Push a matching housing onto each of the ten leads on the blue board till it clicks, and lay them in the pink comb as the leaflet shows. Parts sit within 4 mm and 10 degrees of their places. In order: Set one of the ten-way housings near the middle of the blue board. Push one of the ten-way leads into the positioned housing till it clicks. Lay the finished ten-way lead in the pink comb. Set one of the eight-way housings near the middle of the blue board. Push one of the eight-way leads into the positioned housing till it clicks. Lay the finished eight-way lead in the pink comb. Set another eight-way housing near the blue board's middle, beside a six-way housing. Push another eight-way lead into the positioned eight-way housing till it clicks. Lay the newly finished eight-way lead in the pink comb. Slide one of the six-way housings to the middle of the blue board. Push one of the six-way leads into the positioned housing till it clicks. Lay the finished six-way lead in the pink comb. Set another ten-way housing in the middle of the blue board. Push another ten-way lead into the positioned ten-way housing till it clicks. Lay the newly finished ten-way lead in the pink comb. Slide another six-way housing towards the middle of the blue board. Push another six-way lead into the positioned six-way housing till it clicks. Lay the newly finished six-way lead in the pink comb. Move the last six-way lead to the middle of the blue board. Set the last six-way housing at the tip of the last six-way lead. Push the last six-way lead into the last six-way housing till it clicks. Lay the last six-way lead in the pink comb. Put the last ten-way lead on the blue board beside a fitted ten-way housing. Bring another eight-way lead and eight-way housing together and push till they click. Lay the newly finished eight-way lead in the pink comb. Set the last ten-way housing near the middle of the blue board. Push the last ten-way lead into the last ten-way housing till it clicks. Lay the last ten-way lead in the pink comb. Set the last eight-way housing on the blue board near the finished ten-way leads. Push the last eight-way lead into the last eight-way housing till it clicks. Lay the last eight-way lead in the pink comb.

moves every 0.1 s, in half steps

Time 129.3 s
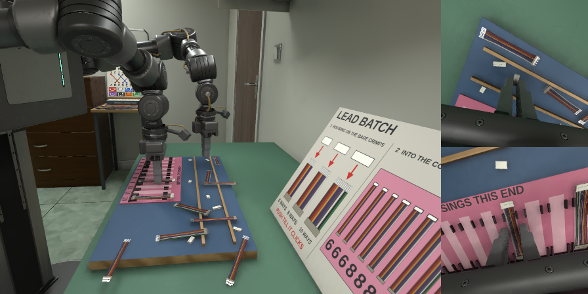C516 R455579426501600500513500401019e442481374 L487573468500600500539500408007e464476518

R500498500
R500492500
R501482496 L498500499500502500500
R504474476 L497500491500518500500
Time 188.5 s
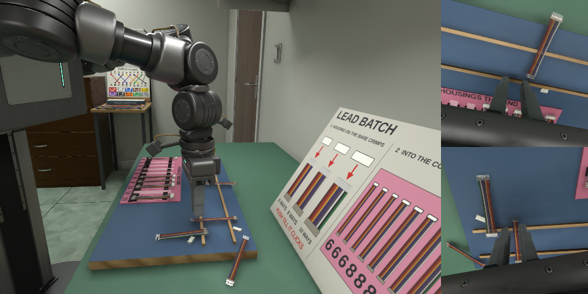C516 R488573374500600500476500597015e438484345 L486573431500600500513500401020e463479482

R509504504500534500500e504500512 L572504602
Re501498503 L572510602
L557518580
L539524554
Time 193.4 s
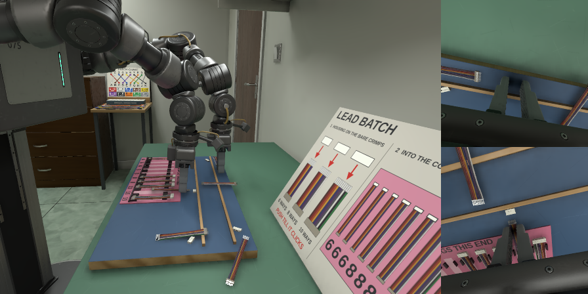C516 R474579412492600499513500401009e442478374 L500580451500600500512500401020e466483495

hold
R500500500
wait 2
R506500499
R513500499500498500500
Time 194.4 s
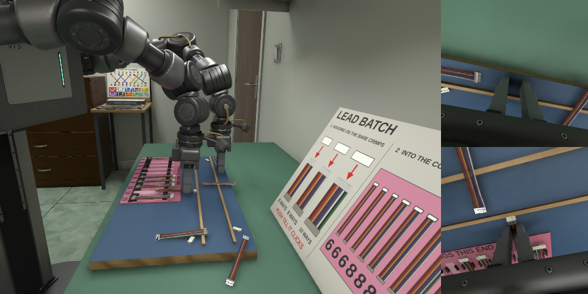C516 R477580412492600499513500401009e442479376 L500580451500600500513500401020e466483495

R511500502e502516504 L498510499
R510500499 L498512499
R512500500 L498516499
R514500500 L497518501
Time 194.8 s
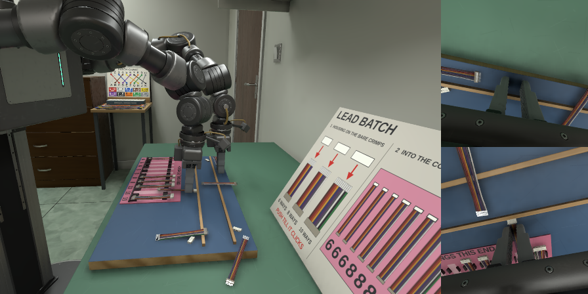C516 R478579412491600499513500401009e442481377 L500580451501600500513500401020e466484495

R518502502 L496522499
R521502501 L496526499
R519502500 L494528498
R522500503 L494532498
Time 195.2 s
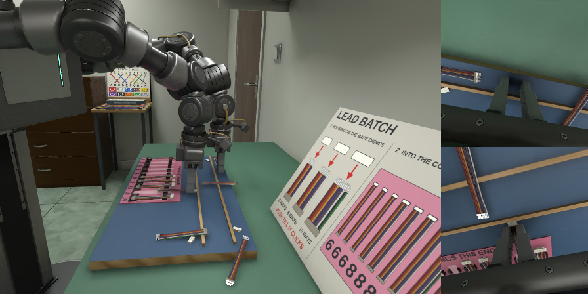C516 R479579412491600499513500401009e442482379 L500580451501600500513500401020e466484495

R525500502
R527500503e501508503
R527500503
R525500502
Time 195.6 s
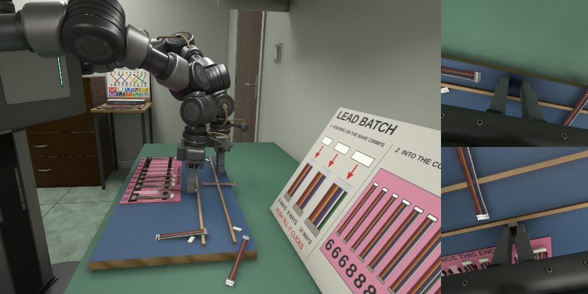C516 R480579412489599498513500401009e442484380 L500580451502600500513500401020e466484495

R516502501 L496526499
R507500500500500493515 L497518498
R507500500502500494506 L498514499
R507500500 L498506499
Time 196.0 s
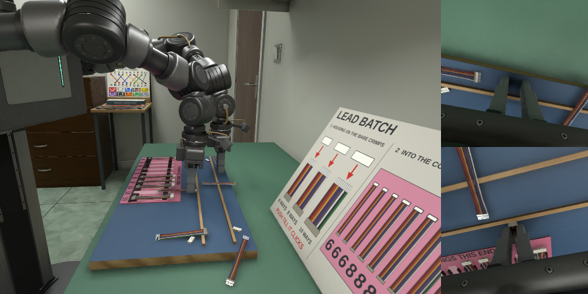C516 R480580412491600498514500401013e442483378 L500580451501600500513500401020e466484495

L500490500
Re501504496 L500476500
R507490500 L502476501
R508480495 L500488500
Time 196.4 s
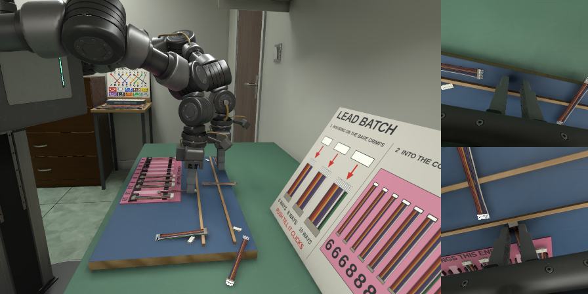C516 R480579412491600499513500401015e442483377 L500577451501600500513500401020e466481496

R517472478502490494500
R523472453501478491500 L498498496500500500495
R538476415502460487500 L488490482
R550482387506446483500 L472480463
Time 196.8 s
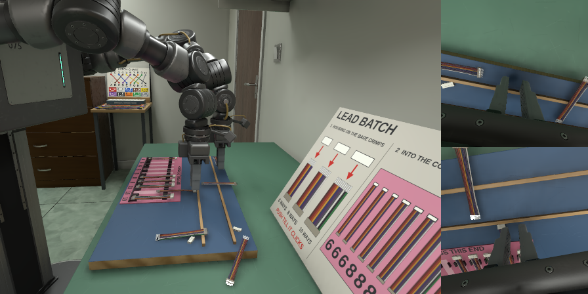C516 R484574404497600499527500404015e442478370 L500576450500600500513500401020e465481495

R557490368509436482500e486488393 L453478433
R558498363512434482500e483510386 L437484409
R560500365512434482500e481520397 L427492395
R561500363514434483500e479528408 L424498393
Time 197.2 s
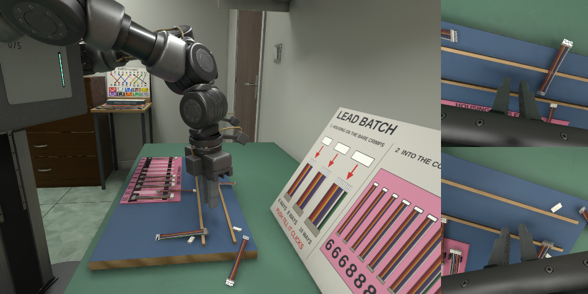C516 R494573381507600506561501421015e438477349 L490573437501600500513500401015e464479486

R560500367514436485500e485540435 L423502395
R556504374515438488500e496550469 L427504400
R544506400513450492500e505550503 L443506420
R533506428510464495500e514548523 L461506443
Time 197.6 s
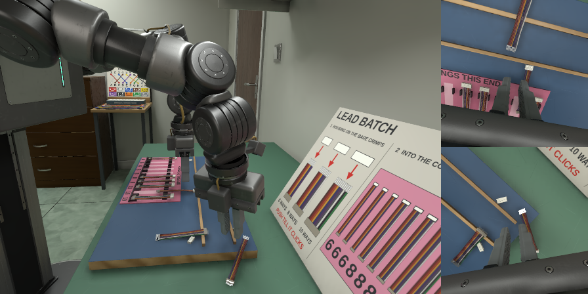C516 R506573353510597521590500456015e437486342 L475573415501600500512500401015e460480470

R518504464505480496500e509532520 L480504472
Re506516509
hold
hold
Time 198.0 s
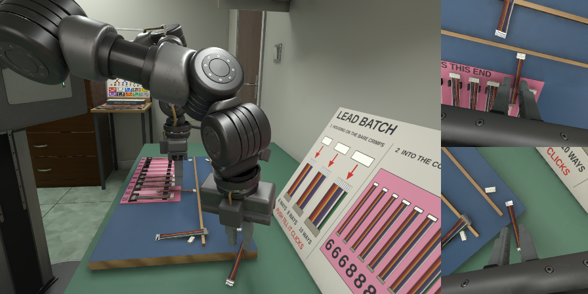C516 R509574349509597524593500464015e438490344 L472574412500600500513500401015e459481467

R500500500500500500500 L498500499
hold
hold
R495512492 L498512496500492500500
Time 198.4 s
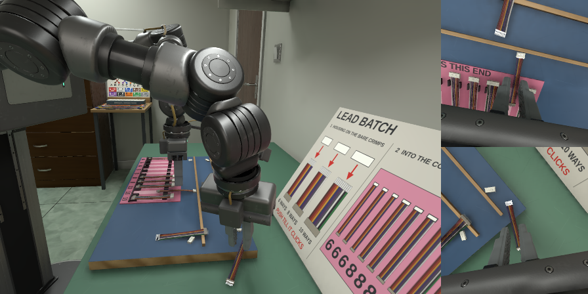C516 R509574349509597524593500464015e438490344 L472574411500600500513500401015e459481467

R493524486 L498524492500484500500
R493538486 L498530492500486500500
R498540492 L501524496
R498532499 L500516500
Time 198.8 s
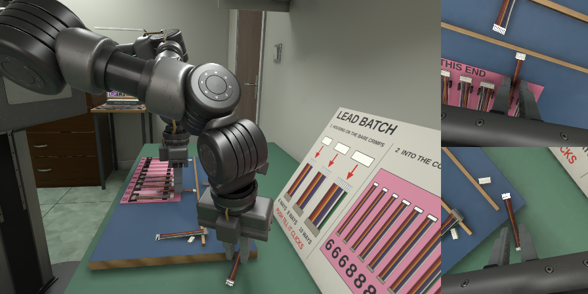C516 R508580346509597524593500464015e438495343 L472579410500600500520500402015e459485465

R501514503 L501508503
R499504502
R500500500500502500485 L499502502500500500486
hold
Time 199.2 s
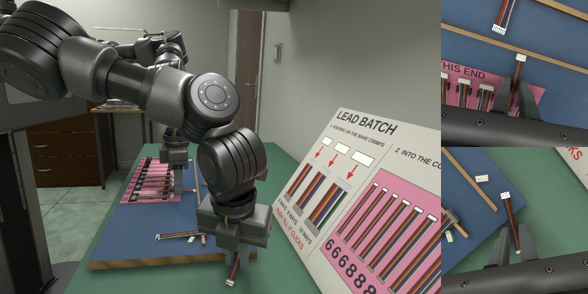C516 R508582347509597524593500464015e438496344 L472580410500600500520500402015e459486465

R500500500
hold
L500500500
R500490500 L500492500
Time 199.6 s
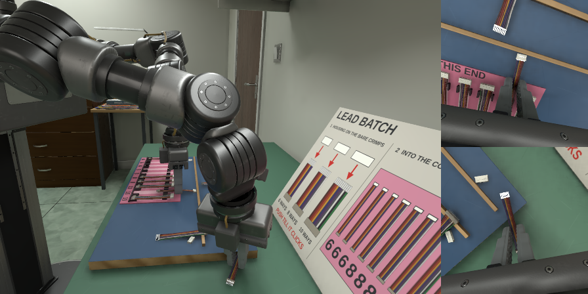C516 R508582347509597524593500464009e438496344 L472580410500600500520500402009e459486465

R500480500 L498482503
R496464502497500501500 L492472519
R488458507493500503500 L483470541
R477462514485500505500 L470476576500504500500
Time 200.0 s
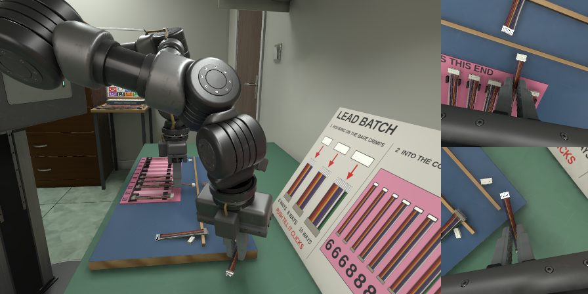C516 R507576347509597522593500464009e437491342 L470575414501600500520500402009e460483470

R463476521477500509500e499462504 L460484605e525476605
R450486525470498514500e502468511 L455490624500504500500e523478615
R446492527467498514500e505478518 L453496624502504501500e517486614
R462496518477500509500e502488516 L451500626502506501500e511494612
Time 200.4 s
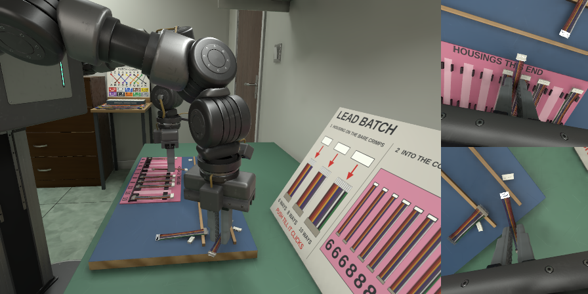C516 R499573351502600505593500464009e437484343 L462573436501600500517499402009e465479491

R483498508490500505500 L453502624502506501500e503492612
R497500498 L453504624
L454508615502504501500
L462514595500504500500
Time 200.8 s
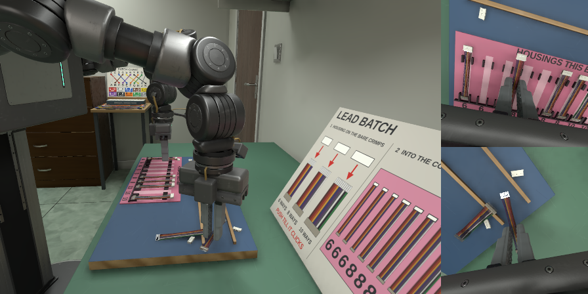C516 R496573352500600500593500464009e438483345 L453574460502600500514500401009e465478513

L474516566500504500500
L486518536
L494516513
L499510502
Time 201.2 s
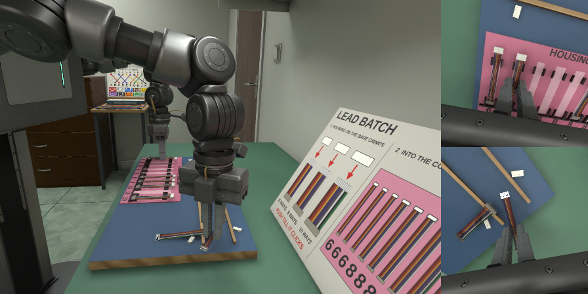C516 R496573352500600500593500464009e438483344 L449577469502600500513499401009e464481521

L501504498
hold
hold
hold
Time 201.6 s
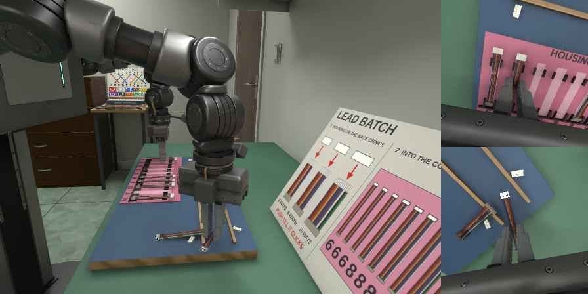C516 R496573352500600500593500464009e438483344 L449578469501600500513500401009e464482521

L500504500
L500510500
L499510502
L499508502500500500514
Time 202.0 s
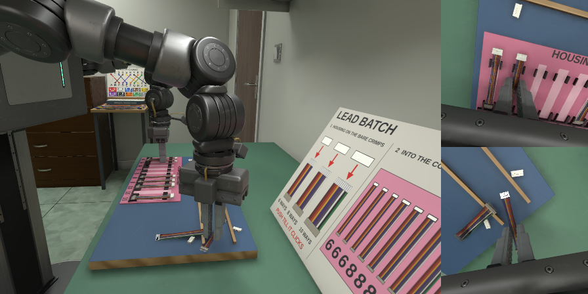C516 R496573352500600500593500464009e438483344 L449579469502600500513500401009e464483521

L500504500500500500506
hold
hold
hold
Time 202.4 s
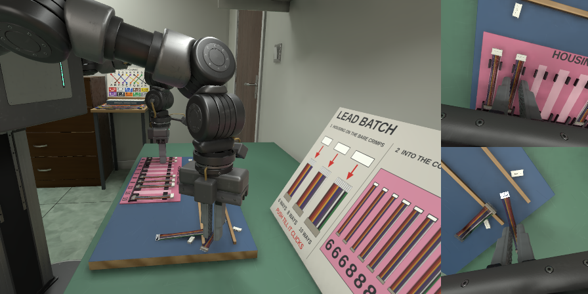C516 R496573352500600500593500464009e438483344 L449580469501600500513500401015e464483521

hold
L497498501
L497490501
L502482501
L520474506500502500497
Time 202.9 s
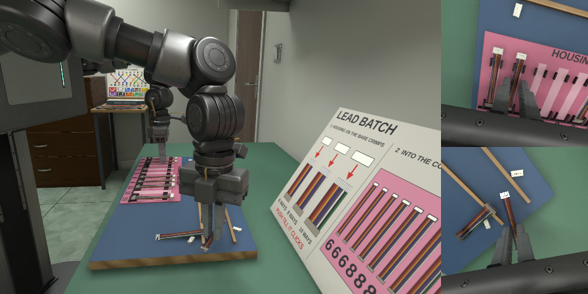C516 R496573352500600500593500464009e438483344 L449578469502600500513500401015e464482521

L541474515502504501500
L572478528502508501500e488476545
L591486536501510503500e486482543
L586494532499510502500
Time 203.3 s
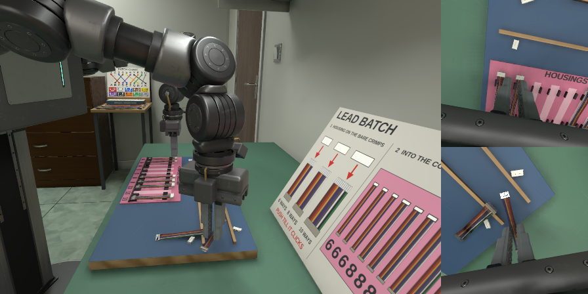C516 R496573352500600500593500464009e438483344 L462574473500600500508500400012e462478528

L561502523
L533504512500504500500
hold
hold
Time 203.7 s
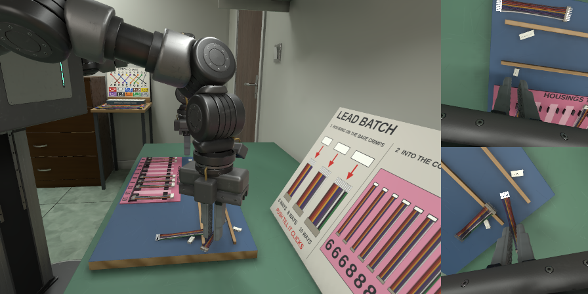C516 R497573352500600500593500464009e438483344 L470574476499600500505500400012e461478530

hold
hold
L507512500
L514524500
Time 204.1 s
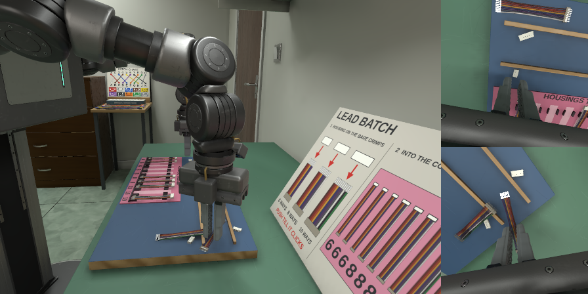C516 R496573352500600500593500464009e438483344 L470574476500600500504500400012e461479530

L513530502
L506526502
L500518500
L498510499
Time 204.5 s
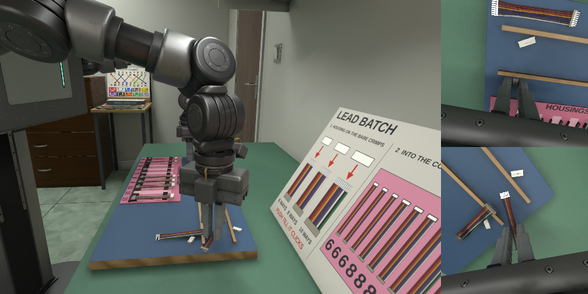C516 R497573352500600500593500464009e438483344 L472580477500600500505500400012e462482529

hold
L500502500500500500488
hold
hold
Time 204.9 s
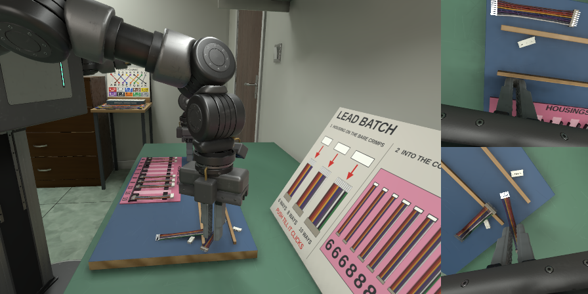C516 R497573352500600500593500464009e438483344 L472580476500600500505500400007e462483529

hold
L500496500
L500488500
L499476497501502498500
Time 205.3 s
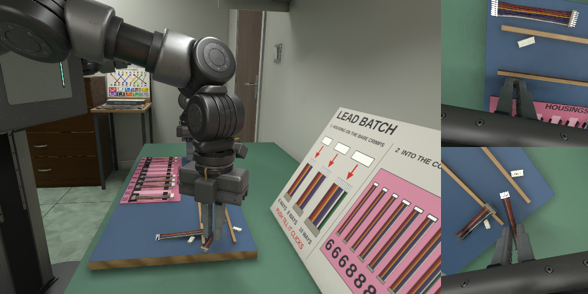C516 R497573352500600500593500464009e438483344 L472579476500600500505500400007e462482529

L501470479501514498500
L504470453500530500500
L510476416500556500500
L512482386500576500500e517478389
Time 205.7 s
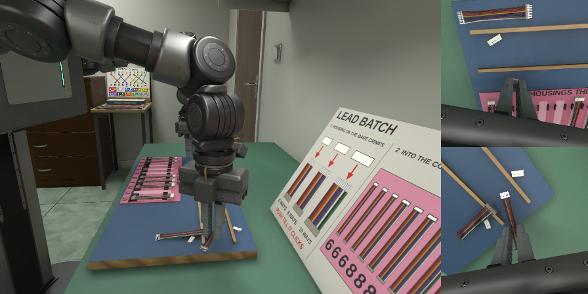C516 R496573352500600500593500464009e438483344 L473574465500600500478500402007e463479522

L514490368500586500500e514480373
L515496364500590500500e506486363
L514500366500590500500
L514500368498590499500
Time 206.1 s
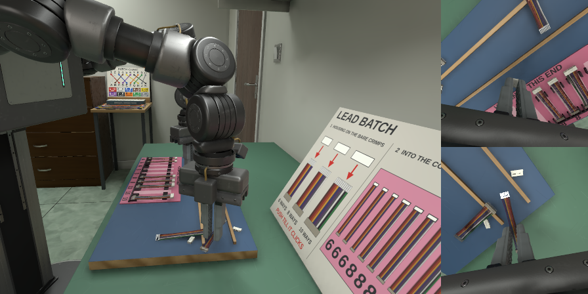C516 R496573352500600500593500464009e438483344 L476573442500600501431500427007e465476495

L514504368498590499500
L514510373498586499500
L510518397498570499500
L508524429499550497500
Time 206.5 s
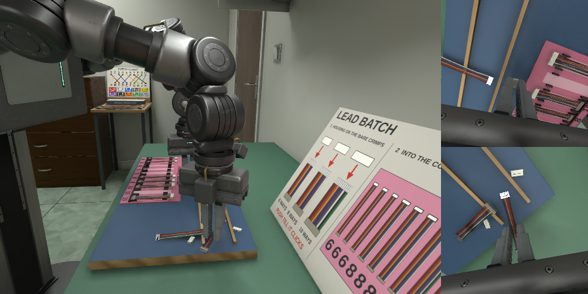C516 R496573352500600500593500464009e438483344 L478575416500600500402500480007e459477470

L506526466499526497500
L502524489
L500520500
L499512502500500500514
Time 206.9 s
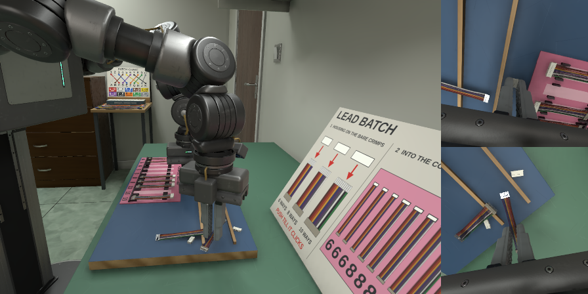C516 R497573352500600500593500464009e438483344 L479580413501600500401501488007e458481464

L500504500500500500506
hold
hold
L501498503
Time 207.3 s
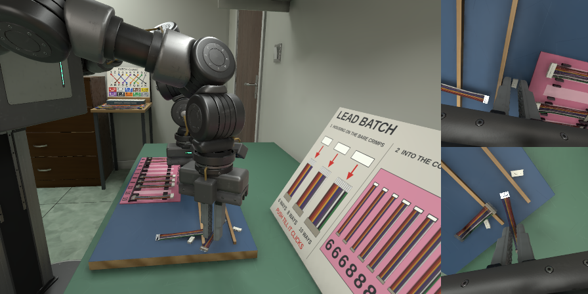C516 R496573352500600500593500464009e438483344 L479580413501600500401501488013e458481464

L501488503
R498500503500502500500 L502476504500496500500
R487500520500510500500 L509470515500480500500
R472500544500522500500 L519470534500458500500
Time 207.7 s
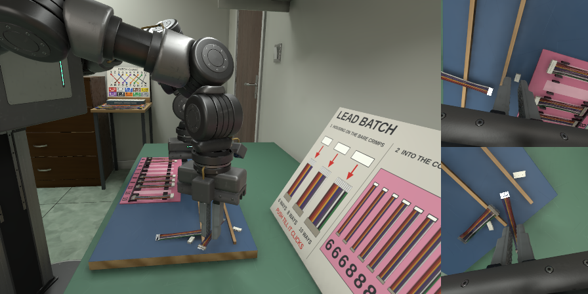C516 R495573354500600500592500460009e437483344 L480576415501600500402501479013e458479466

R453500577500540500500 L535476563499426502500
R437498604499554502500 L547482585499400502500
R427498619499562502500e501492506 L555492603500384500500
R425498626499566502500e506484523 L555498605500380500500
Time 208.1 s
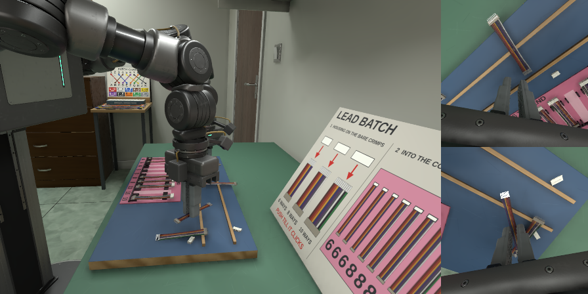C516 R485573371500600499575500434009e436482341 L488573429500600500429500430013e463479480

R423498626499566502500e511484538 L557506604500380500500
R422500623501566503500e513484549 L552512596500386500500
R423506622501566503500e517498559 L542520578500406500500
R427510615501562503500e516502563 L529524555500434500500
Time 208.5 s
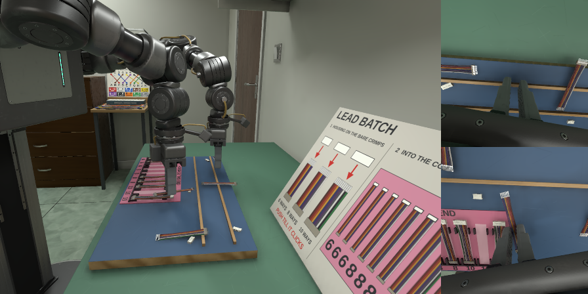C516 R468573399499600499534500406009e439479350 L499576449500600500503500400013e466485495

R442516593501550503500e513504556 L514524526500466500500
R457520565501536503500e510508547 L506522509
R479518532501520503500e505508525 L502516501
R492516512e503512507 L501510498
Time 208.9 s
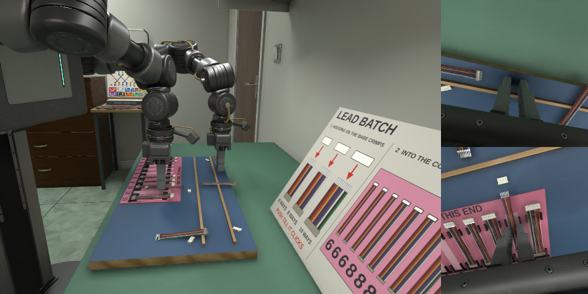C516 R461577410497600500513500401009e441481359 L500580451500600500513500401013e466489497

R500510500
R498508499500500500515
R500504500500500500506
hold
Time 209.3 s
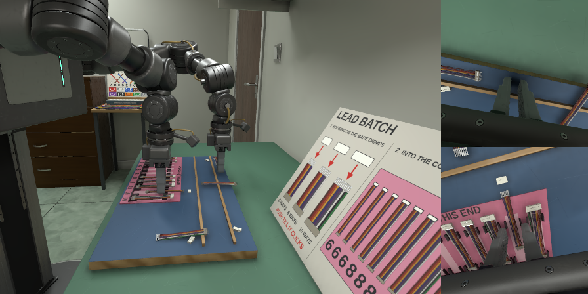C516 R461578410497600500513500401016e441483360 L500580451500600500513500401013e466489497

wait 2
R498498499
R503498499
R519498503499500497500
R537500505501500496500
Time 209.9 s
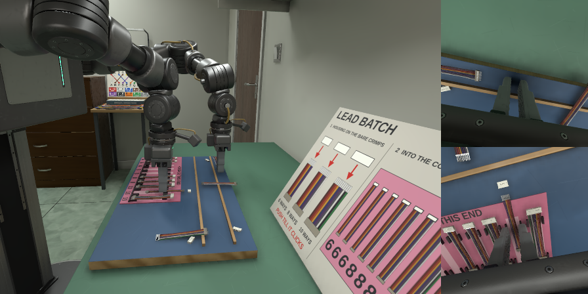C516 R463578410498600500513500401015e441482360 L500580451500600500513500401013e466489497

R549500506501500496500
R548500507501500496500
R533506505
R513512502499500497485
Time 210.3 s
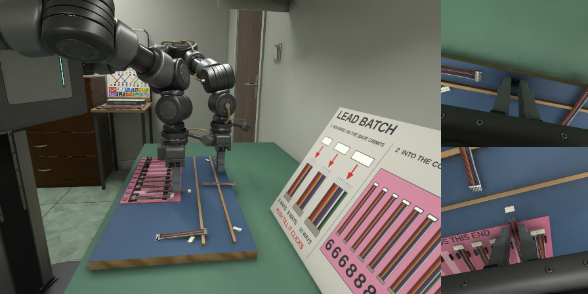C516 R471579411500600500513500401015e442483364 L500580451500600500513500401013e466489497

L498500499
hold
hold
R500500500501500503500
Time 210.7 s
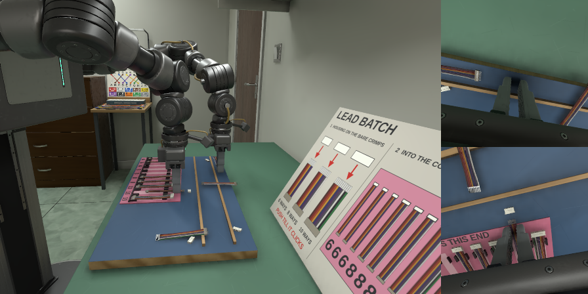C516 R471580411500600500513500401009e442484364 L500580451500600500513500401013e466489497

R503500499500500512500
R504498501498500518500
R503498502497500515500
hold
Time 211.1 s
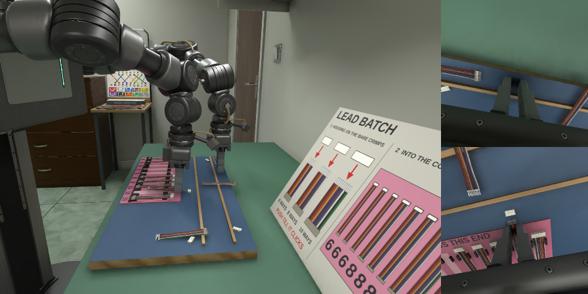C516 R471579412491600499513500401009e442485368 L500580451500600500513500401013e466489497

hold
hold
L500500500
hold
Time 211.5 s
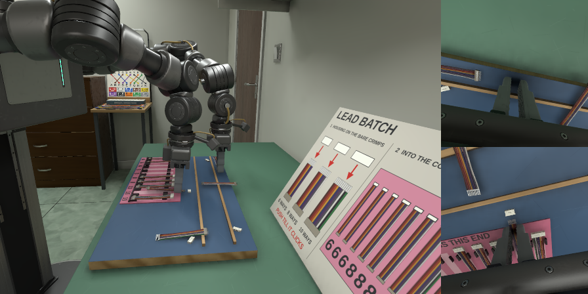C516 R471579412491600499513500401009e442485369 L500580451500600500513500401013e466489497

R503500499
R507500500
R510500499
R511500502
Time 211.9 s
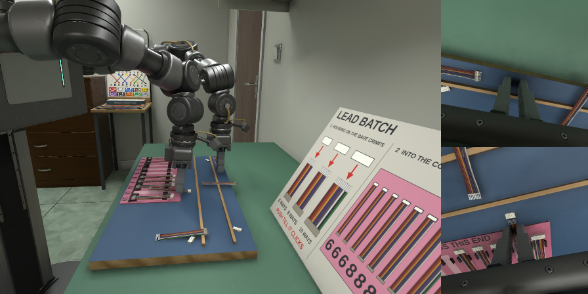C516 R472579411491600499513500401009e442485370 L500580451500600500513500401013e466489497

R511500502501500498500
R512500503
R512500500
R512500500
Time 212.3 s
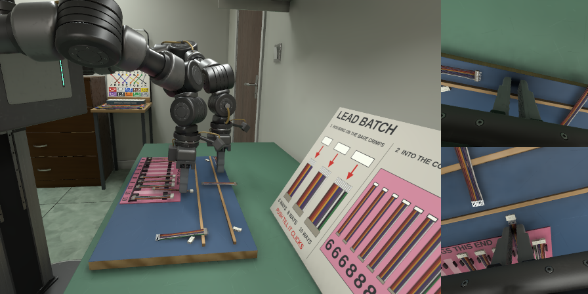C516 R475579412491600499513500401009e443485371 L500580451500600500513500401013e466489497

R512500500
R512500503499500497500 L500502500
R512500503 L500504500
R511500502 L500506500
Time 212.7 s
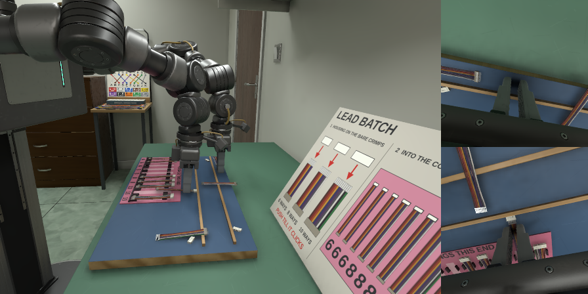C516 R478579412493600499513500401009e443485373 L500580451500600500513500401013e466489497

R512500500 L500506500
R509500501 L500510500
R512500500 L498512499
R513500502 L497516501
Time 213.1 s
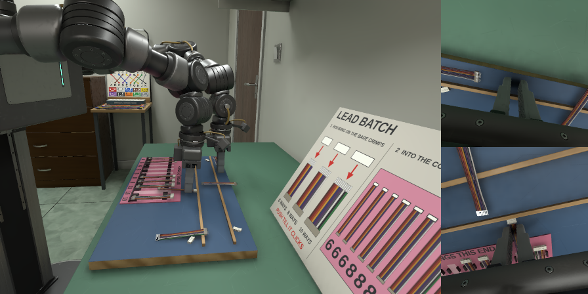C516 R478579412492600499513500401009e443486375 L500580451501600500513500401013e466490497

R516500501 L496520499
R521500501 L496522499
R522500503 L494526498
R527500503 L494528498
